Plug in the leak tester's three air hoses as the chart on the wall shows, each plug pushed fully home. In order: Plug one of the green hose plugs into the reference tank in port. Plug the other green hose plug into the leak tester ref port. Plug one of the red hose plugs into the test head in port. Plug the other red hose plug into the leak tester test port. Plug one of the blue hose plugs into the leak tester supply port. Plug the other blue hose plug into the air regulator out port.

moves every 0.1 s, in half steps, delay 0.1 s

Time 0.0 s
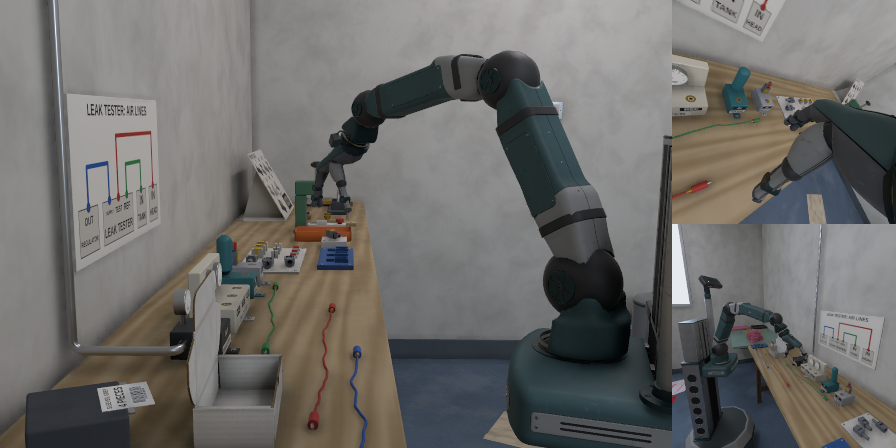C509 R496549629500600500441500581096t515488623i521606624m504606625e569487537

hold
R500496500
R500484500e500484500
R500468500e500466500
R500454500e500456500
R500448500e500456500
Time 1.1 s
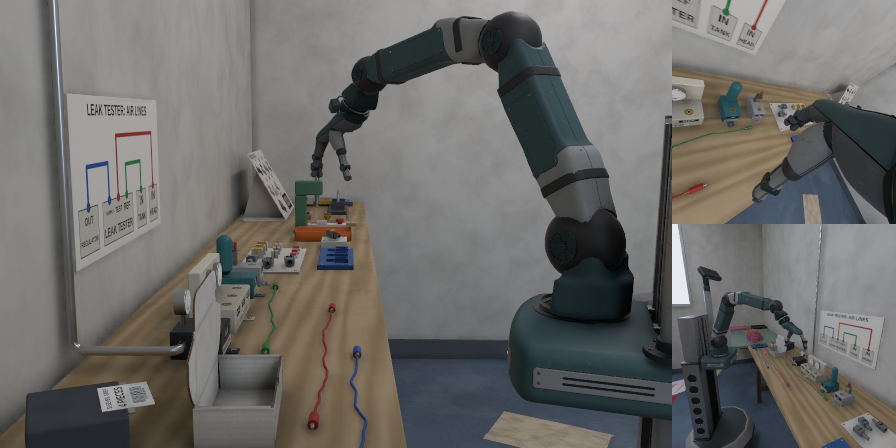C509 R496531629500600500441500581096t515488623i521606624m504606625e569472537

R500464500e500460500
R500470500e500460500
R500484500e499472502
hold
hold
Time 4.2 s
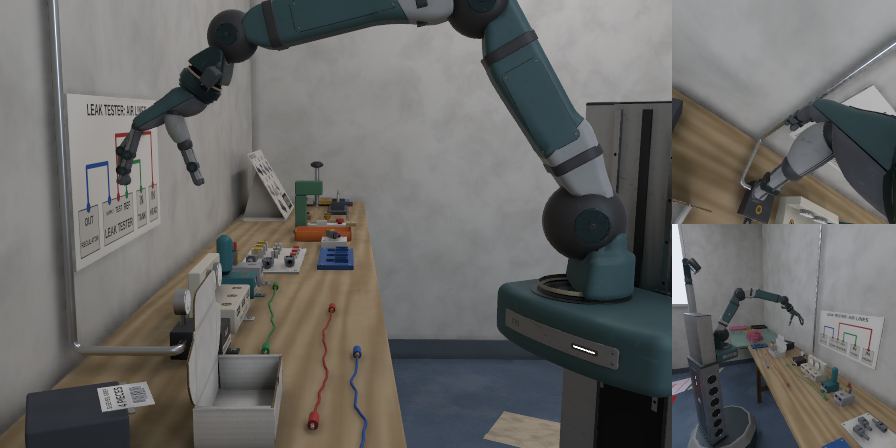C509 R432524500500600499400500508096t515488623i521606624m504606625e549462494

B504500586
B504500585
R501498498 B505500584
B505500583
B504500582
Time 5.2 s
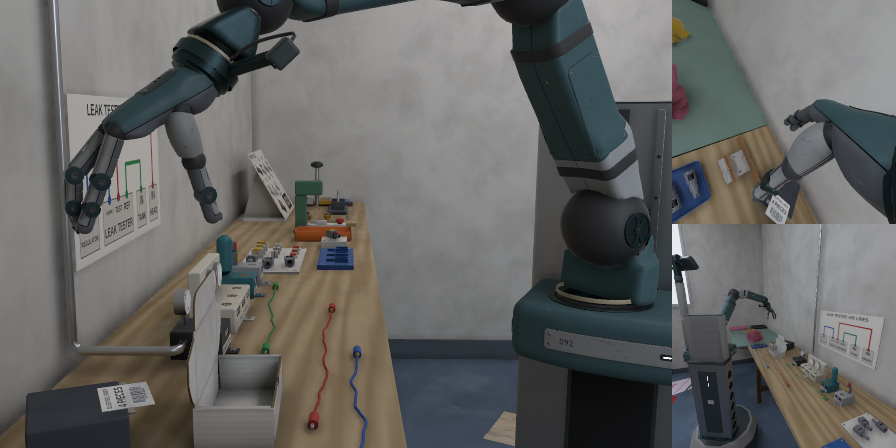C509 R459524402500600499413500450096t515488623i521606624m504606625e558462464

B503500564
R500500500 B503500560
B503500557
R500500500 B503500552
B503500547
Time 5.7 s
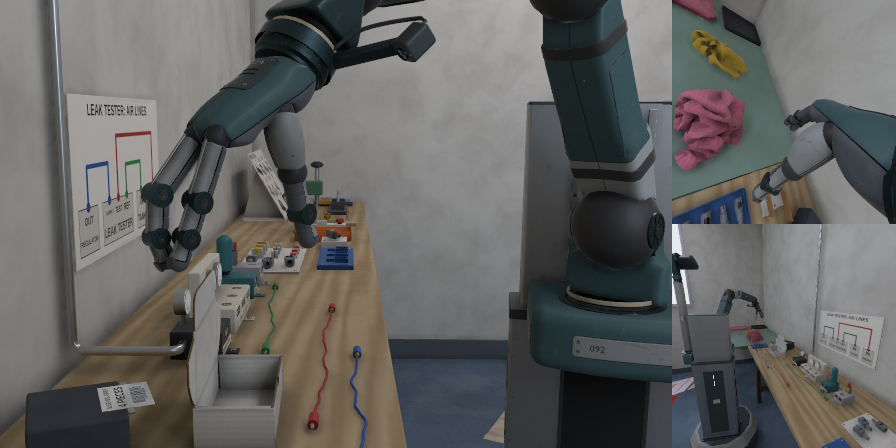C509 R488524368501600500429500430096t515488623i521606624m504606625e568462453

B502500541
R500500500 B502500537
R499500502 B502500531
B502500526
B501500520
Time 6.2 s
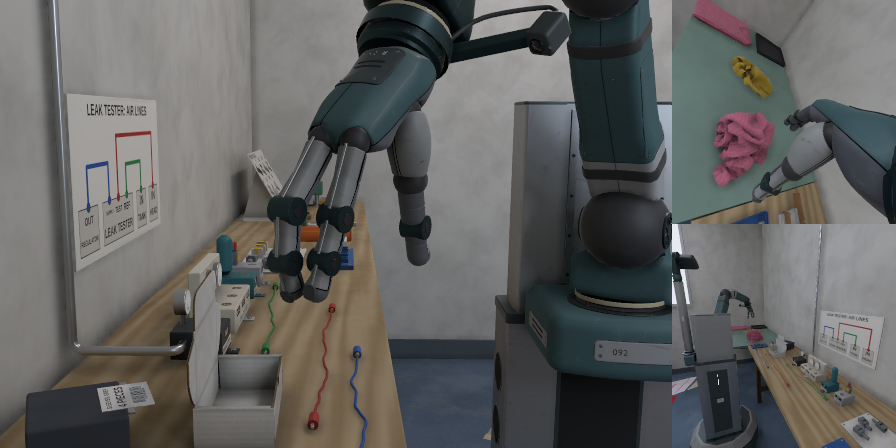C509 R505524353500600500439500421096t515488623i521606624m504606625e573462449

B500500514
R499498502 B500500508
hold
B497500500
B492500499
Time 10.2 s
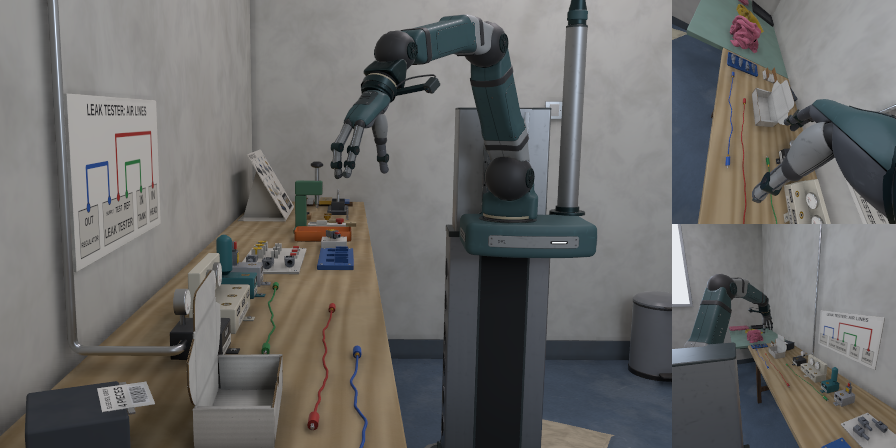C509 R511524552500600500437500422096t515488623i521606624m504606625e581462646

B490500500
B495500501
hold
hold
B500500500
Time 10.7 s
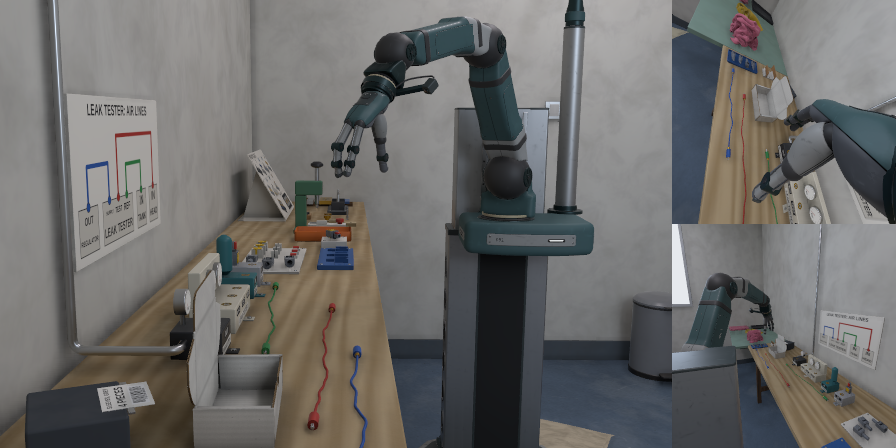C509 R511524557500600500437500422096t515488623i521606624m504606625e581462651

Ri499500500m500496500
Ri497500500m500476497
Ri496500500m501449480
Ri495500500m502445456
Rm502465456
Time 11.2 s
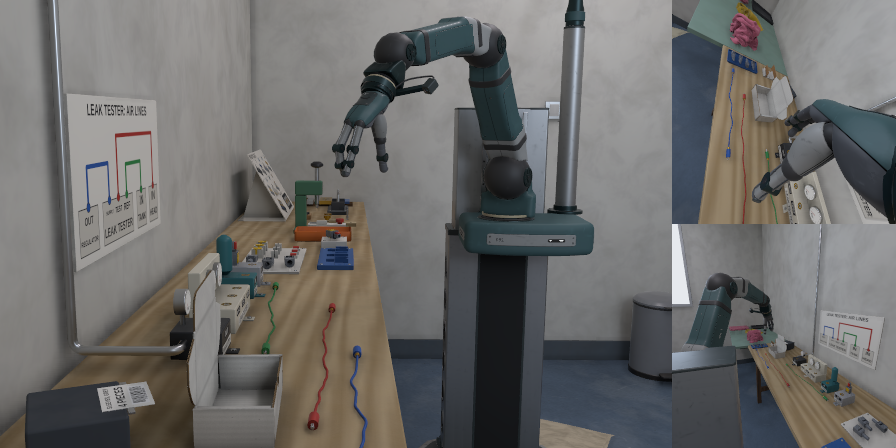C509 R511524557500600500437500422089t515488623i519606624m504579621e581462651

Rm501487473
hold
Rm500499495
hold
hold
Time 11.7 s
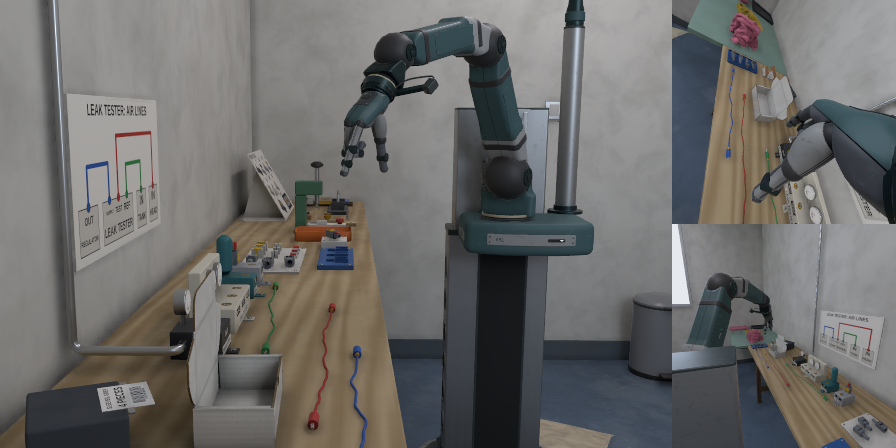C509 R511524557500600500437500422071t515488623i515605624m506543577e581462651

hold
hold
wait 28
R483528532519486504500t500508502i500486502
R464558565536470505500t500512501i500483498
R456568578544462505500t500511501i500485496
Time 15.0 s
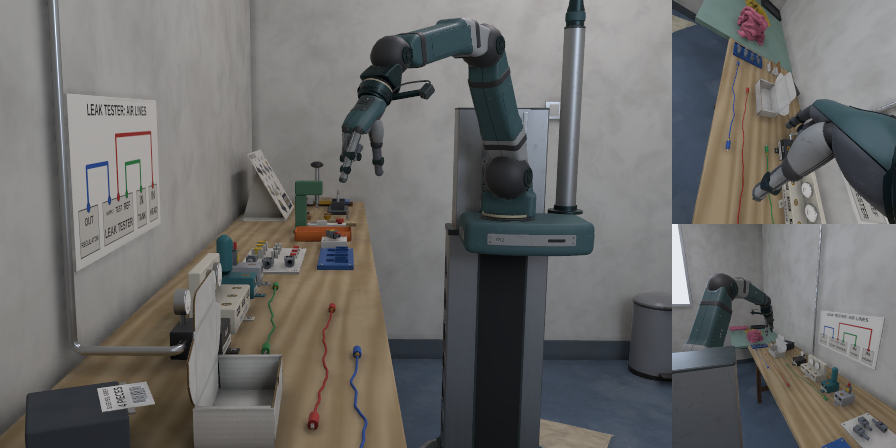C509 R509528562498600509443506418064t515492624i515597625m506543575e580463651

R453568584544456500500t500510498i500487485
R453564586543450498500t500510493i501488485
R451564590543446495500t500512486i501490488
R450562592540442491500t500511484i501490495
R451562594536438486500t501511488i501490499
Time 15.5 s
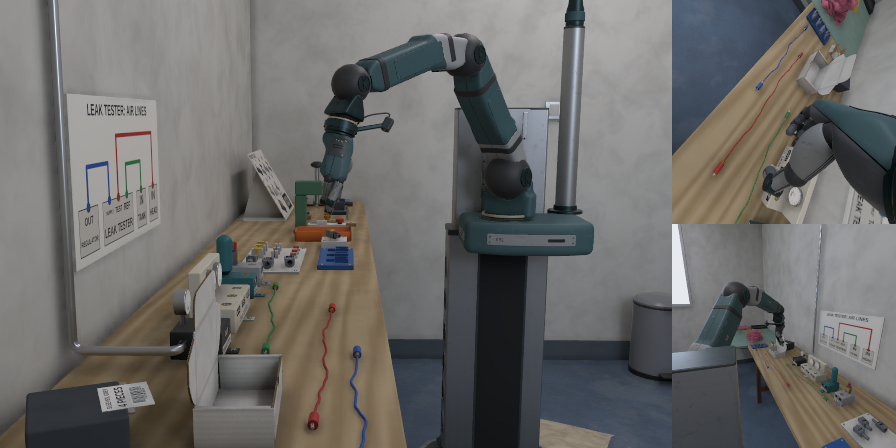C509 R496546587486589544485542411033t516511615i516575608m506543575e570468648

R451558594532436482500t501512494i500495500
R450556596527434479500t501510498i500495500
R450554596522430474500t500505500i500499500
R452554597517430471500t500498499i501497499m500500498
R452554597510432467500t500501500i500498500m500501500
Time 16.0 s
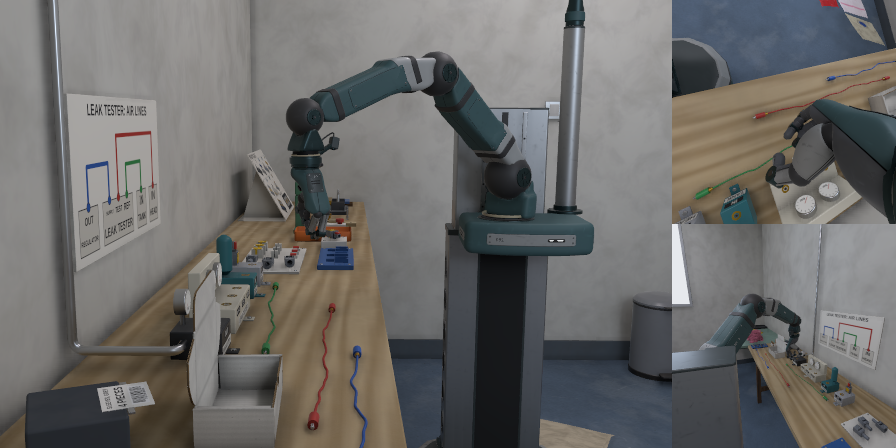C509 R481562613470580552546560435015t517525607i517567608m506543574e555478648

R453556595504432463500t500502500m500500501
R452560593497434461500m500500501
R454566589491438460500t501503500
R457574584487442460500t500501499i500497499m500500499
R462578573482450464500t501503500i500499500m500501500
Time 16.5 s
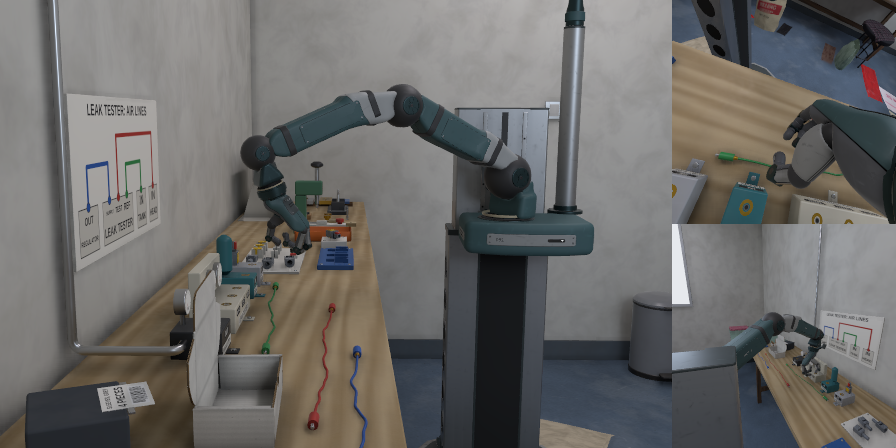C509 R468579639474591532592533479012t517527606i517565608m506543574e536496654

R472574551483464474500t500501499i500498499m500500499
R483564529487476483500t501502500i500501500m500500501
R492538509493488491500t500501500
R498512499
hold
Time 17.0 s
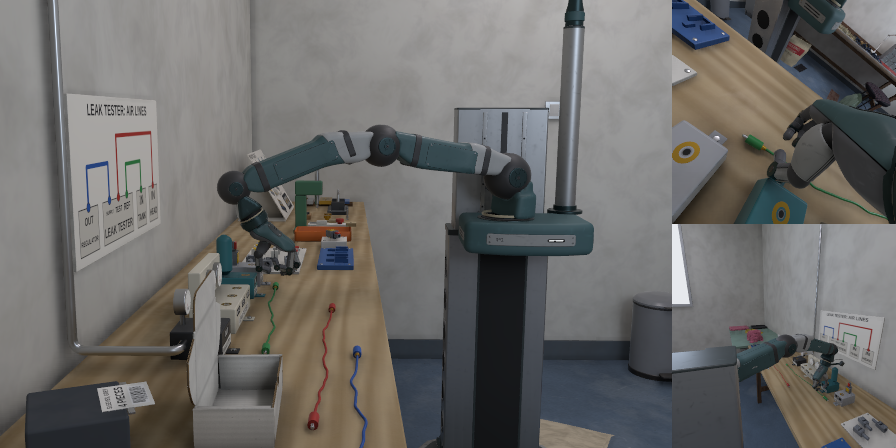C509 R463595650487598516599513500010t518529606i518565607m506543574e525519660

hold
hold
hold
R499522509500502500500
R499544518500504500500
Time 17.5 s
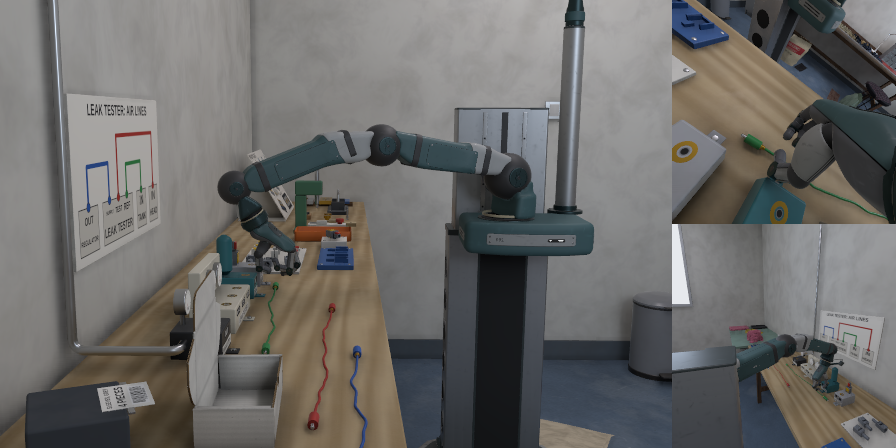C509 R463595649486598516599514500010t517529606i518565607m506543575e525518660

R499546518500504500500
R495542513t500497501
R494532510t500495502
R493526508501502498500
Rt500494502
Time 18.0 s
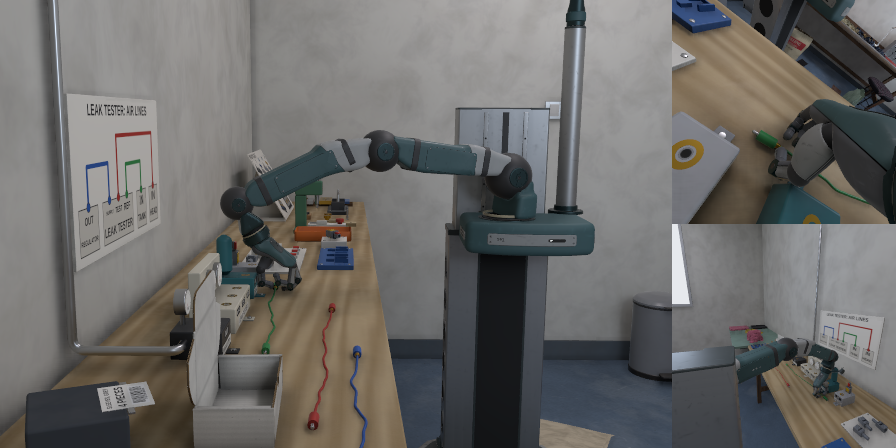C509 R463605653485598516599515498007t518532606i518565607m506543575e524522661

R492514505t500494501
hold
Rt499495500
R493512508t499501500i500496501
R488508512t499502500
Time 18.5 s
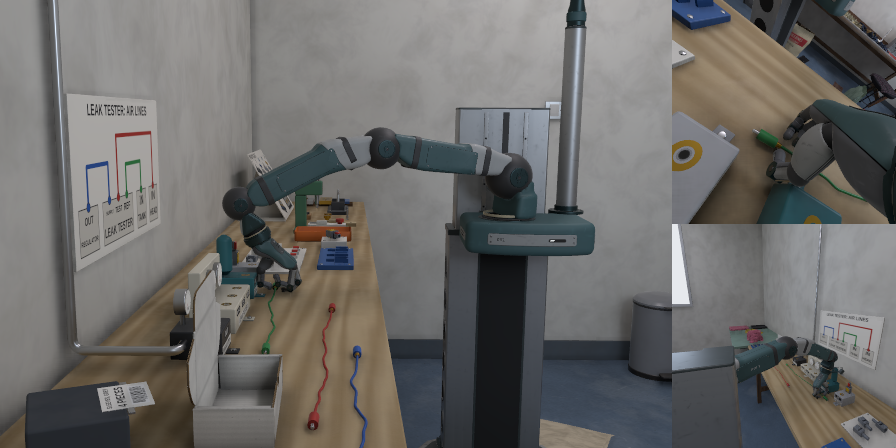C509 R463605652483597516598518497010t518529607i518565607m506543575e524520661

R485504514501502491500t500502500i501495500
Rt501501500i501494500
R489506514i501495500
Rt500498501i500495500
Rt500498501i500495500
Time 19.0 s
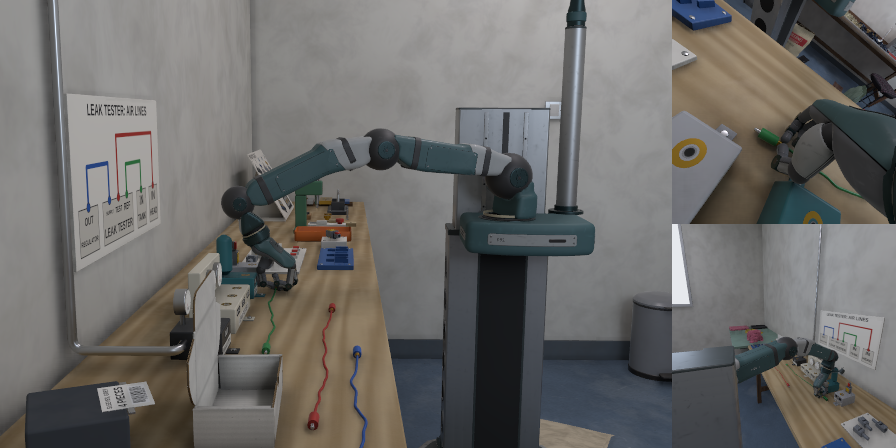C509 R462605653483597516598518497000t518539605i519557608m506543575e524521661

Rt500494501i500498499
Rt500497499i501495497m500500498
Rt501501498i502492496m500500497
Rt501502498i502491496m500500497
Rm500500497
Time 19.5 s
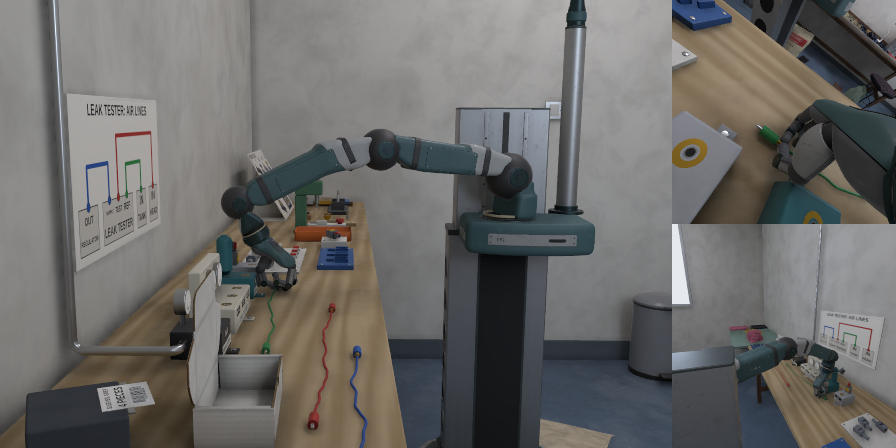C509 R462605653483597516598518497000t517540606i519556609m506544572e524521662

Rt501503498m500500497
R492502514t501504497i501490495m500500497
R495478513502504492500t501505496i501488493m500500497
R503450511502506497500t501506496m500500497
R526426506503508506500m500500497
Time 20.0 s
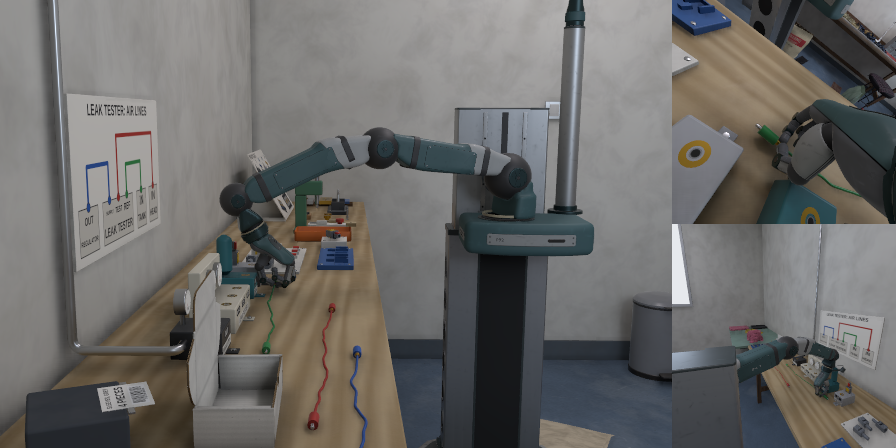C509 R462601653484597517598517496000t518539606i521554609m506544568e524520662

R550416497504512516500t501506497i499493496m500500497
R557416490503520530500t501505497i499494497m500500497
R553428485501530545500t501506496m500501498
R541442485497538552500t501507496i500493496m500501498
R524454486492542553500t501509495i500492495m500501499
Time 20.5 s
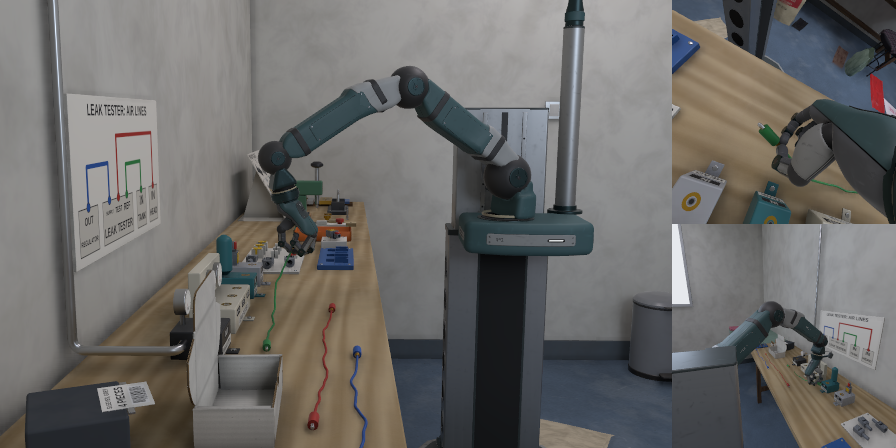C509 R473581651460588524587545478000t517538607i521552608m506544564e541485663

R505466487486542552500i501491495
R496472486481540552500
R494474487476538553500t502510495
R489474487471536553500
R486476485467534552500i502491494
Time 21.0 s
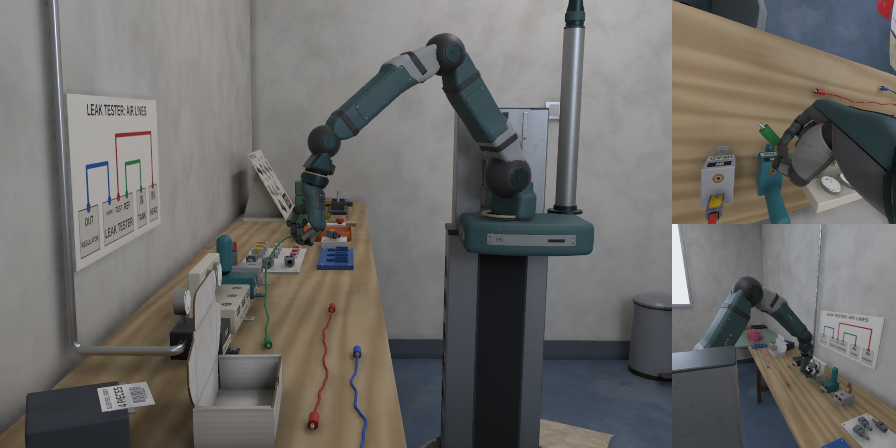C509 R473571648432566532540570441000t517538607i519551608m506545563e562466668

R481480484464530553500
R479480485461526554500t502510494
R475482487461522554500
R470484487458518554500
R465488489457516553500
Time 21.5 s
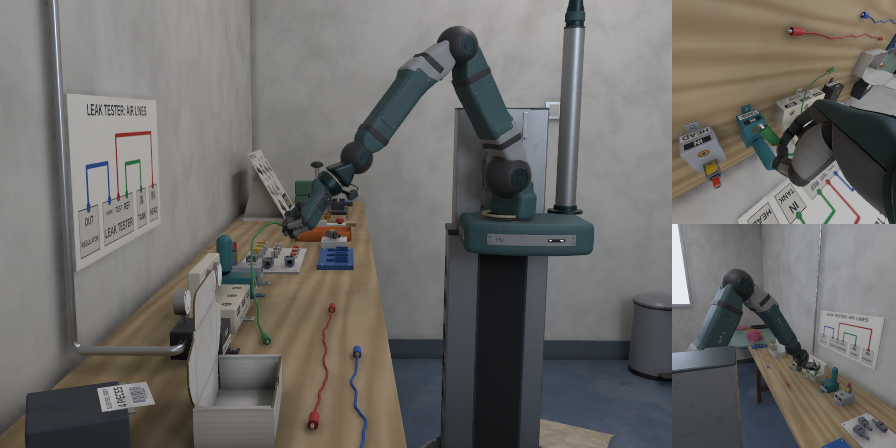C509 R465564645413536533485546412000t517538607i519551608m506545563e568462669

R452498490457514553500
R435508492457512553500
R431518494465508544500
R437526497478506529500
R457520498488502516500
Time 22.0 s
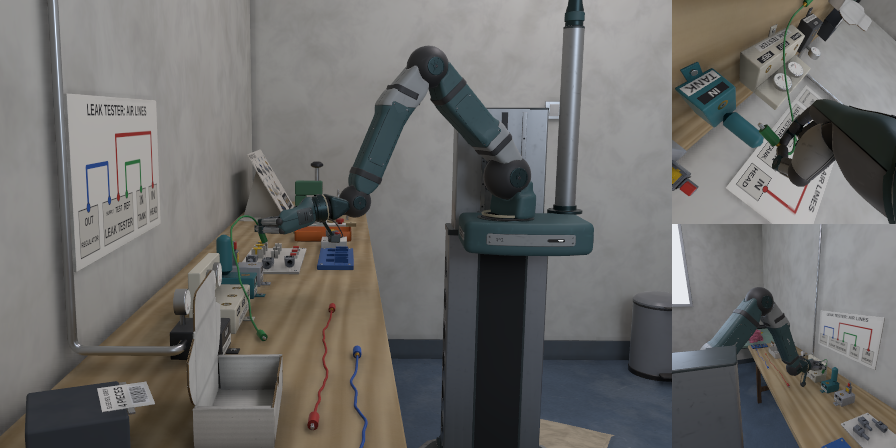C509 R451564643407512534466505406000t517538607i519551608m506545563e552473665

R482510499
R497502498501500503500t502509495i502492495
Rt502506497i501495497
Rt502505497
R500502500
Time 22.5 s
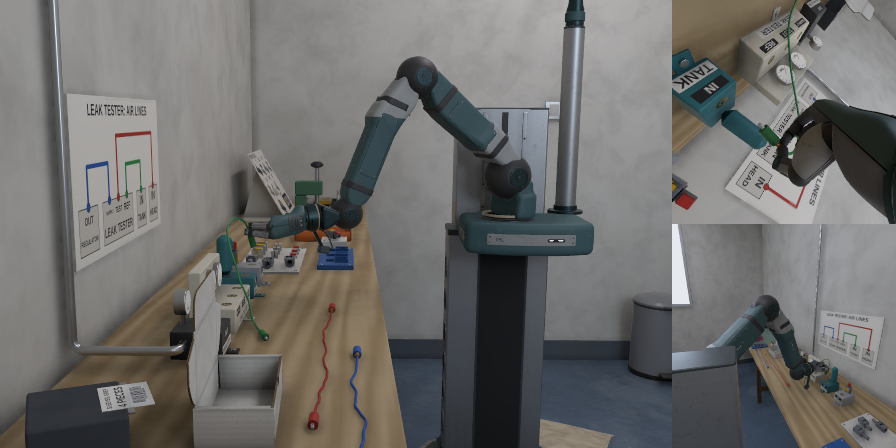C509 R447566643407509535465501406000t517538607i519551608m506545563e546479664

hold
R497506501m500500501
R485524502495502501500
R473542503492502502500
R475546504494502503500
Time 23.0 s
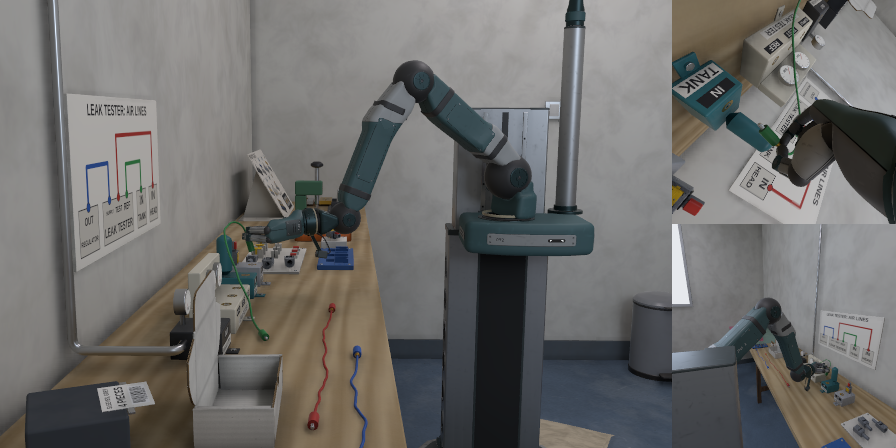C509 R445570643407509535464498407000t517538607i519551608m506545564e544482664

R485542502496502502500
R493534500
R497526501
R498514499
hold
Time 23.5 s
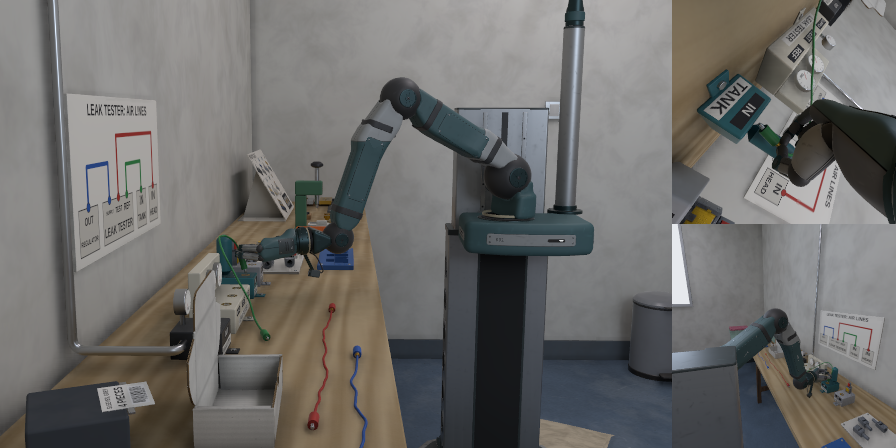C509 R442579644407509536463495407000t517538607i519551608m506545564e536491662

hold
hold
R502500501
R501502503
R501504503
R499506502
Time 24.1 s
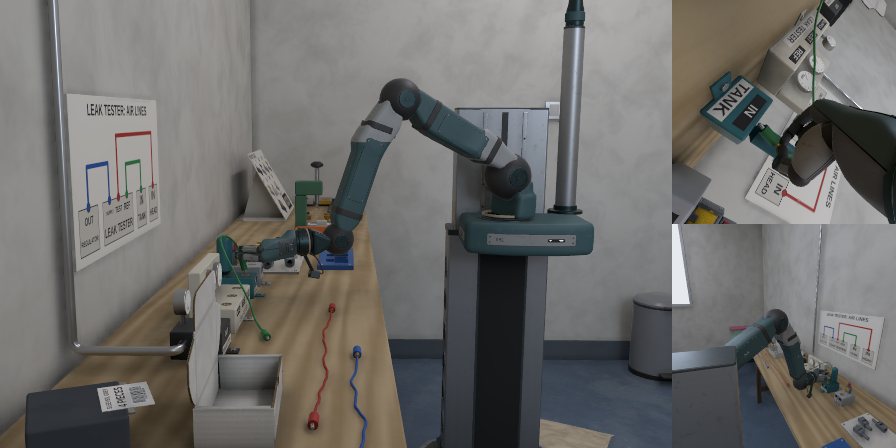C509 R442580644407509536463495407000t517538607i519551608m506545564e536492662

R500506500498500499500
R500504500492500486500
R503502499488502474500
R504500500484504468500
R505500499484506465500t502506497m500500499
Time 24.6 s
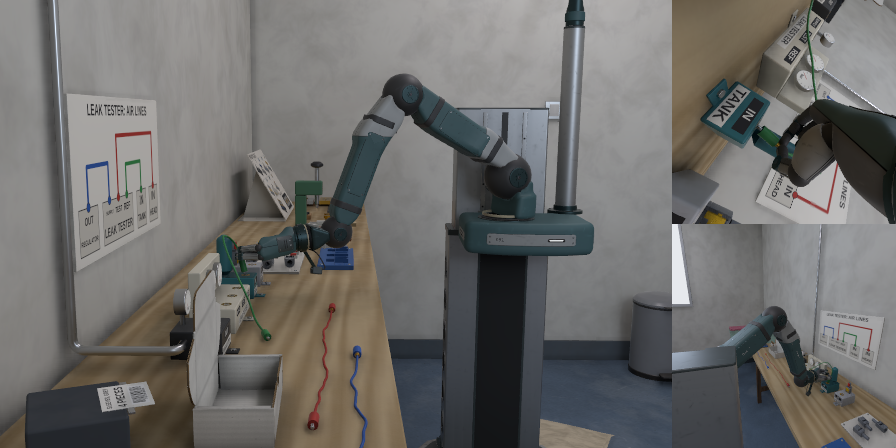C509 R442581644410523536462494408000t516537607i519551608m506545564e538489663

R504500498482506464500t502508496i501494496
R504502498483508462500i501493495
R503502499482512459500t503509495i502492495
R503504499484512460500t503510494i502491494
R504508498489508475500
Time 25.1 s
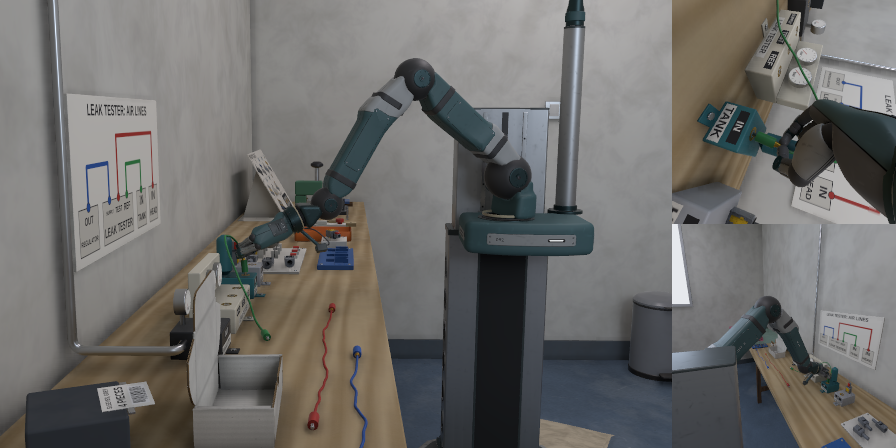C509 R443582644427558536452494413000t516537607i519552608m506545563e545480665

R502512497
hold
hold
R503510499
hold
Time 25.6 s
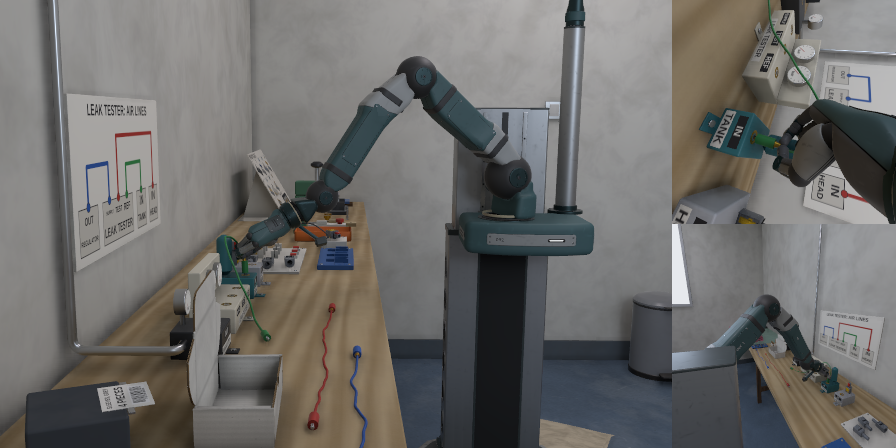C509 R443582644432564536449495414000t516538607i519552608m506545563e546479666

hold
hold
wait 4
R504520498
R505530496t504514492i503488492
R505538499t504514492i503487491
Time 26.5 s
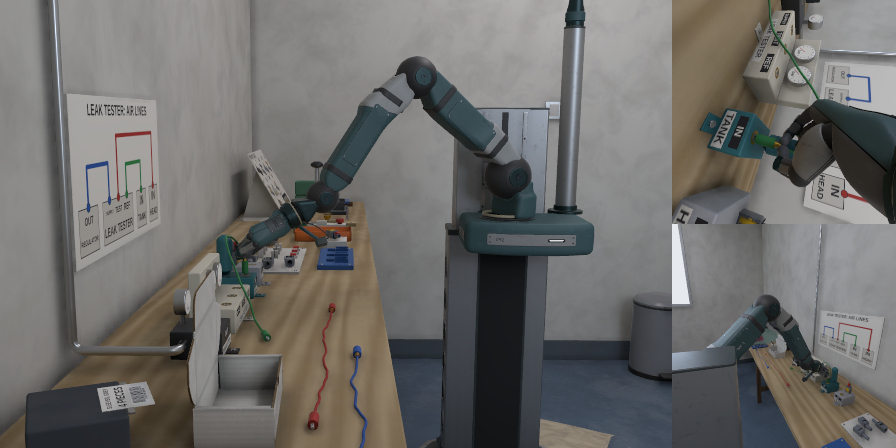C509 R443583644432564536449495414000t515538606i519552608m506545563e545479665

R504542500
R503538502
R503540502
hold
R503538502
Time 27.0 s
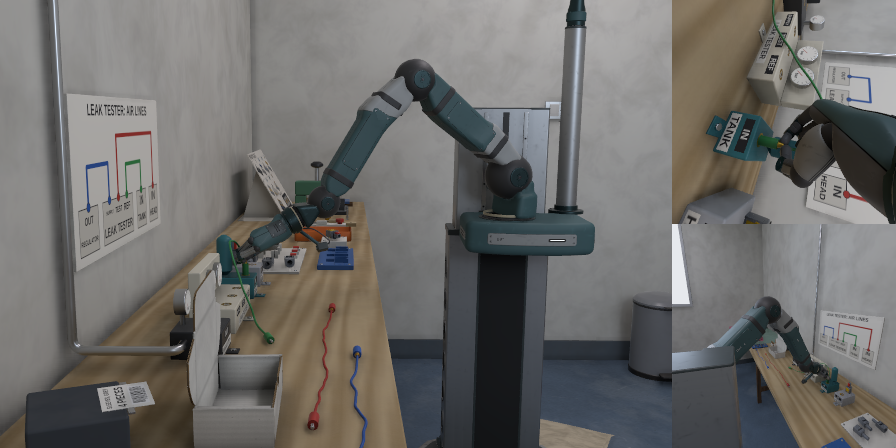C509 R444585643431563536449493414000t513539605i519553608m506545563e544481665

R503526499
R501514498
R501506498
R499500497
R499498497
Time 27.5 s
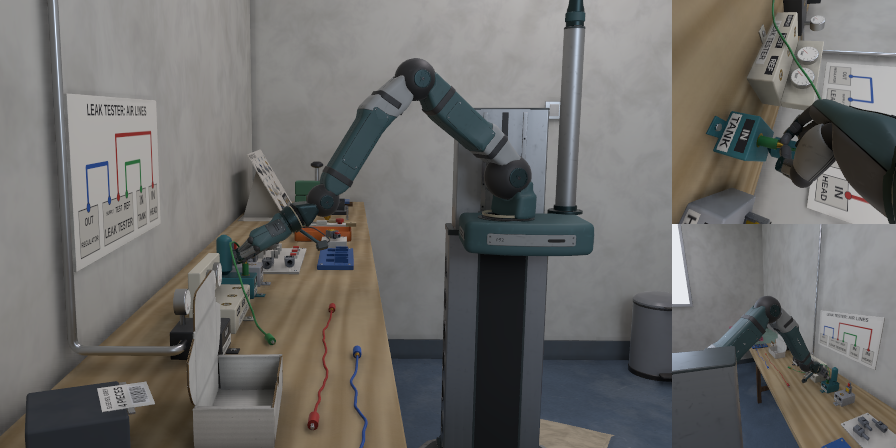C509 R444584643433565536449495414000t513539605i519553609m506545563e545480665

hold
hold
Rt506511495i503489492m500500501
Rt505503499i501498496m500499505
Rt504494501i499509498m500499510
Rt504490501i499513499m500500507
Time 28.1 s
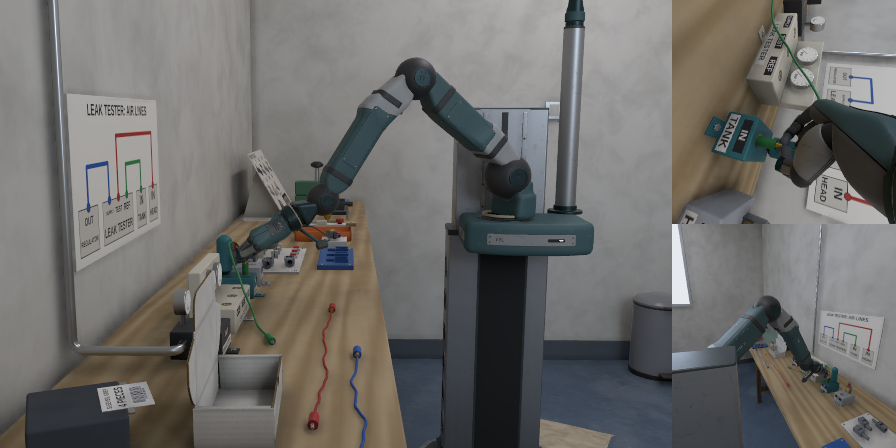C509 R444584643432564536450495414000t514538606i519554607m506543567e545480665

Rt504489501i498514501m500500503
Rt502493501i499507501m500500502
Rt501498500i500501500m500500503
Rt500501500i500499500m500500503
R508498495500498500500
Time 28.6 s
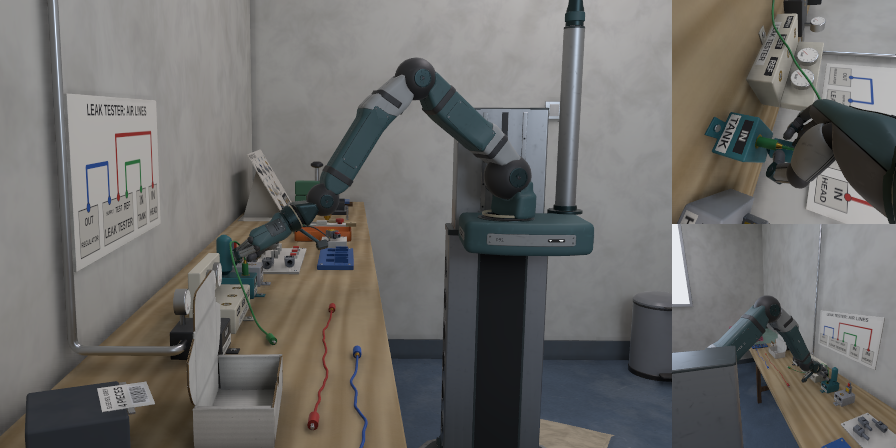C509 R444584643432564536450495414011t518528607i518566608m506544573e545480665

R522490490
R541478482500494500500
R562464474500492500500
R579454472500490500500
R590444474500490500500
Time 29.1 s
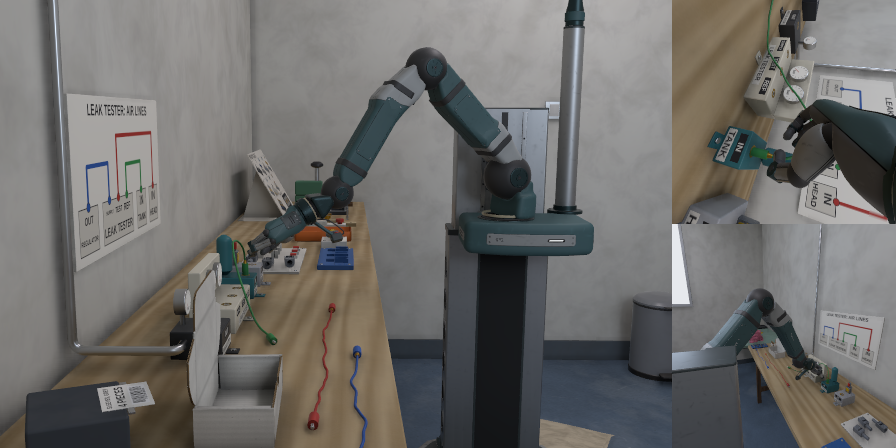C509 R457577637430564532455495411010t518529607i517565608m506544574e555471665

R574452481500492500500
R537476492
hold
hold
hold
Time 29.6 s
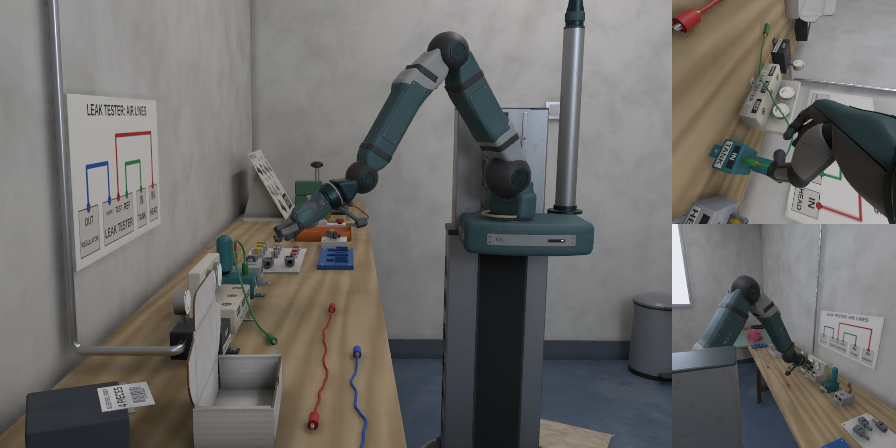C509 R467571635429564529458495409010t518529607i517565608m506544574e564465666

R509512454483504485500
R513526408466510468500
R510528385458518461500
R504524379456524457500
R496516374453530454500
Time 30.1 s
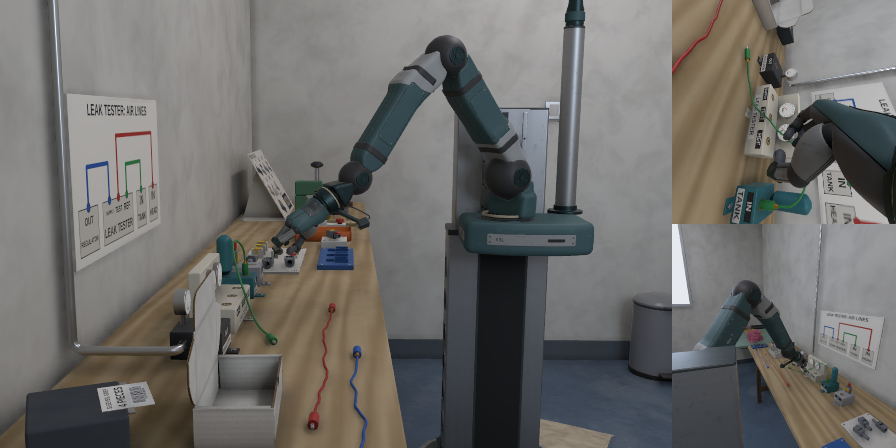C509 R469576616449584517447484417010t518529607i517565608m506543574e562468661

R488512372454536452500
R482512373456540453500
R478516376458544454500
R480532381462544454500
R487550392468542460500
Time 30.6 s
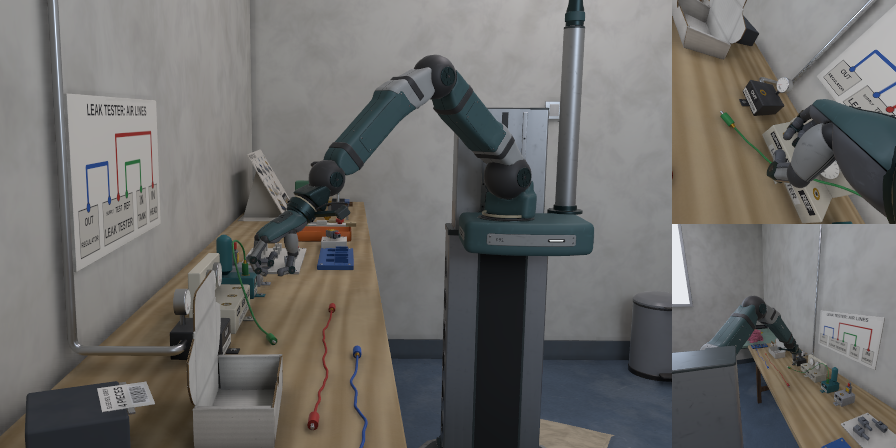C509 R466581581493599489414488450010t518529607i517565608m506543574e553480647

R494562420479530473500
R500562449486518485500
R503538476492508493500
R501512494498502499500
hold
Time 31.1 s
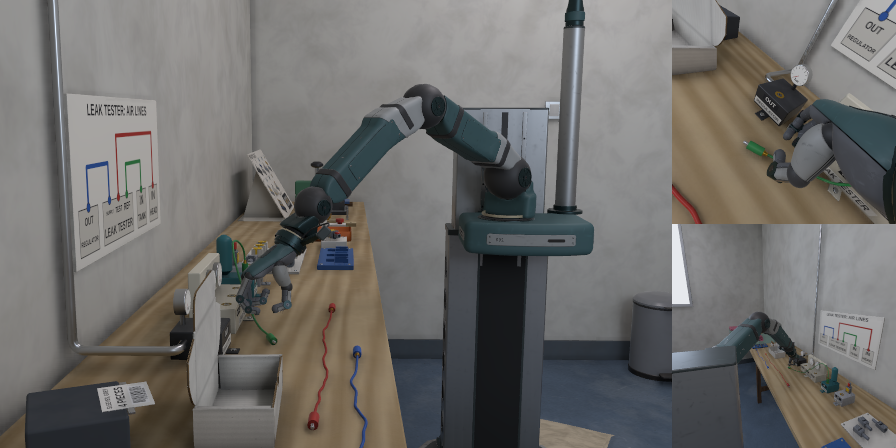C509 R466594565509596475405500469010t518529607i517565608m506544574e546496636

hold
R503522495
R505540491500498500500
R506542490
R505534491
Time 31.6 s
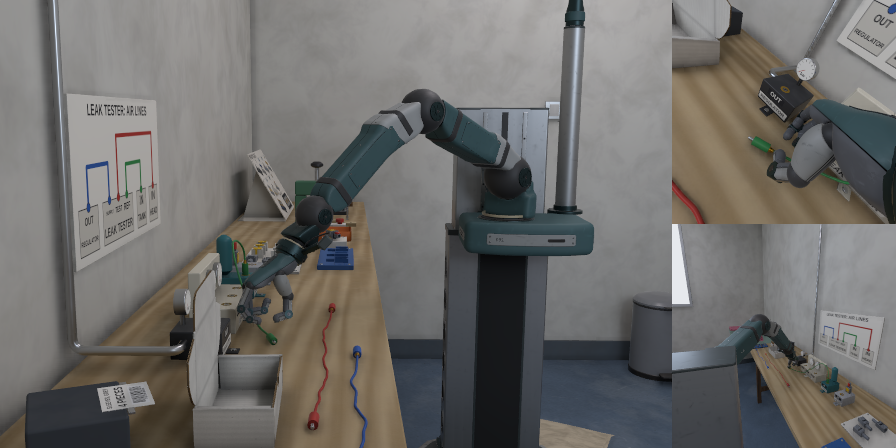C509 R467600564509596475405500468010t518529607i517565608m506544574e546499635

R504526493
R503520495500498500500
hold
R500502500
hold
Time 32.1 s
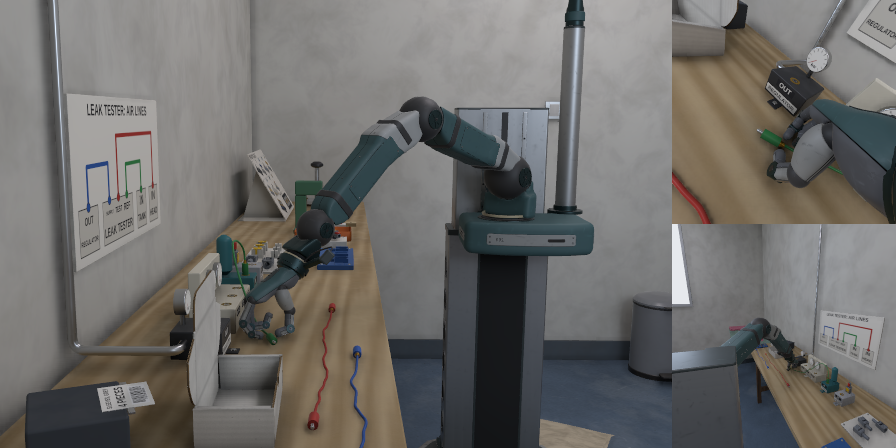C509 R468605562509596475406500467010t518529607i517565608m506544574e544503633

hold
R498502499t500504500i501495500
R498504499
Ri501495500
Rt500502500i500495500
Rt500502500i500495500
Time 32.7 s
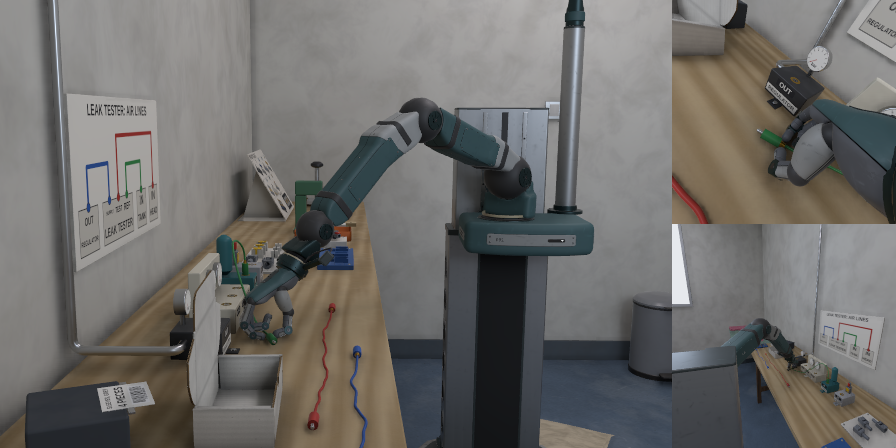C509 R467606562509596475406500467004t518532607i518561608m506544574e544504633

Rt499498500i500495500
Rt500496500i501495500
Ri501495500
Rt500502499i500499499
Rt500506498i500498498m500500498
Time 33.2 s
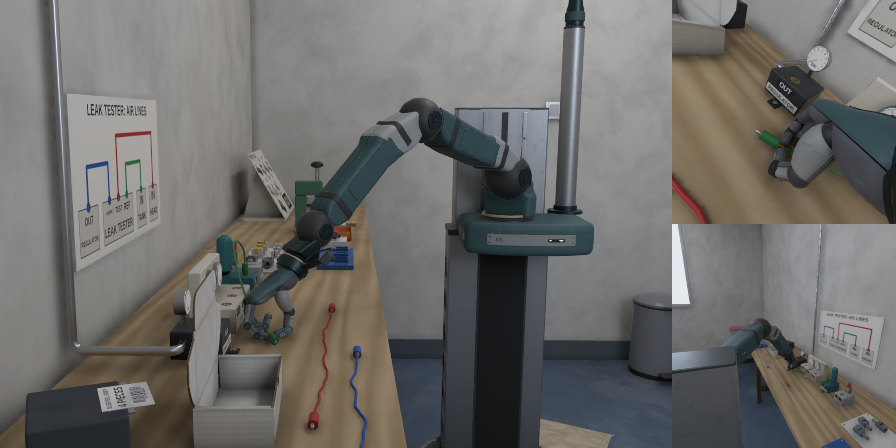C509 R467606562509596475406500467003t518531607i519553608m506544574e544504633

Rt500505500i500498500m500500501
Rt500501501i500501501m500500501
Rt500502499i500498499m500500501
Rt501505498i501495498m500500497
R500496500t501507496i502493496
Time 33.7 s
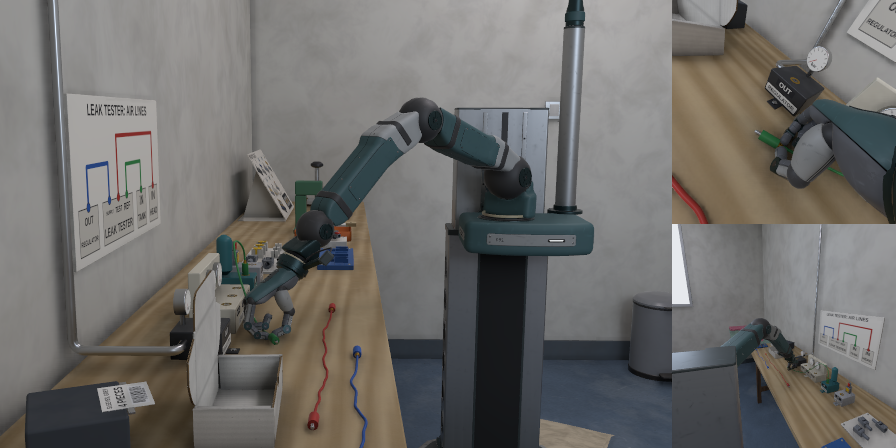C509 R467606562509596475406500467000t518534607i519553608m507543574e544504633

R501468503501498503500t501508496i502492495m500500497
R505436508502492508500t501509496i501492495m500500497
R513404517506482517500m500500497
R520386528512470526500m500500497
R523390539520462537500i499492495m500500497
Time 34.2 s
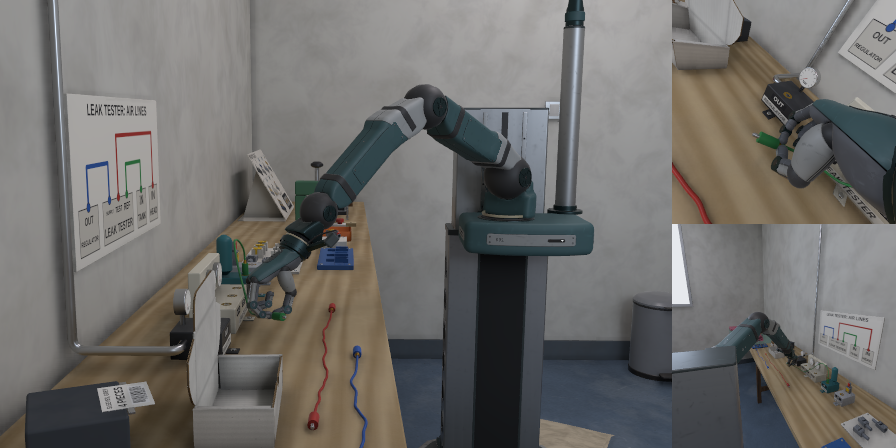C509 R468593564504597477408494461000t517536606i522551607m507544569e548494636

R521406547524456547500m500500497
R513428552528458551500
R504446556529460552500m500500497
R496460558533464554500
R491470558535466555500
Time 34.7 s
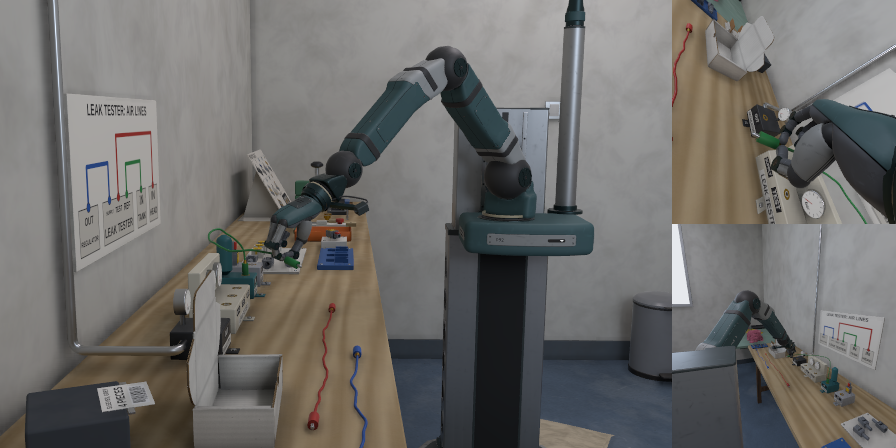C509 R471569578466594494438473426000t517536606i522551608m507544565e560474647

R489478558536470556500t501509496m500501499
R484482563539474556500
R470490566541480557500
R457500568542486555500
R436516569540492550500
